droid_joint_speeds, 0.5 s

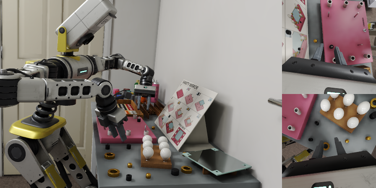R joints 85 84 -87 136 -89 60 -6, 349 -218 92, 26 40 -88, 84 -54 0, 36. L joints 110 80 -114 122 -64 61 -51, 360 226 100, 6 -55 -83, -99 -12 1, 36. Torso joints 312. Base. Camera 573 -1149 430, -16 97 -18, 98 18 8

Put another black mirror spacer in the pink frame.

[-0.04, -0.72, -0.16, -0.13, -0.37, -0.09, 0.40, 0.67, 0.16, -0.08, 0.01, -0.05, -0.03, 0.19, 0.12, 0.67, -0.004, 0.000, 0.000, 0.000]
